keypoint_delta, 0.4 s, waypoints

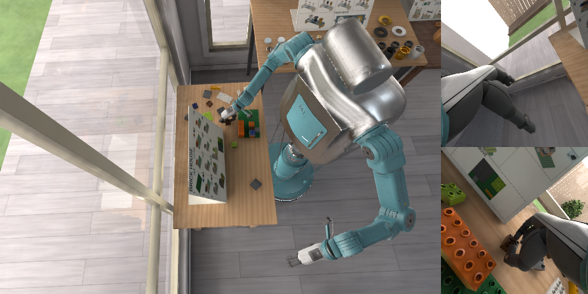R 13 1317 695, -1 100 0, -97 0 -24, 7, tips 18 30 106, 18 62 107, 7 43 71. L 294 1050 -31, 0 100 0, 89 0 45, 96, tips 15 12 123, 21 -106 124, 4 -106 125. Base. Camera 1332, -2 93 37, 100 2 0

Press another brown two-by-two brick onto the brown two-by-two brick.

R503479499492500498506500502t500506497i501492497m500500496 L500500500499501501499500501 B500499500
